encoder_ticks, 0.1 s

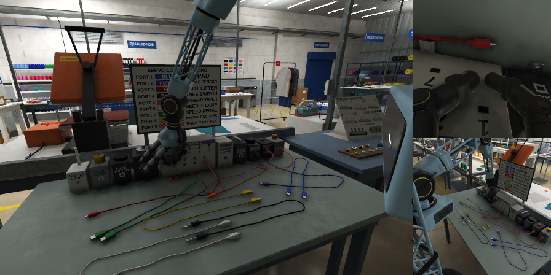R joints 14 62 10 90 -41 17 -43, 839 -116 86, 25 -9 -96, 34 94 1, 4, tips 0 -15 176, 30 124 157, 0 13 178, -30 124 157. Torso joints 713. Camera 196 412 451, 61 -73 -30, -77 -64 -1
2212,2749,2161,3077,1586,2239,1558,4,0,-15,176,30,124,157,0,13,178,-30,124,157,713

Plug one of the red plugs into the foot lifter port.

2204,2762,2150,3070,1583,2231,1564,5,0,-16,176,30,125,157,0,13,178,-30,125,157,713
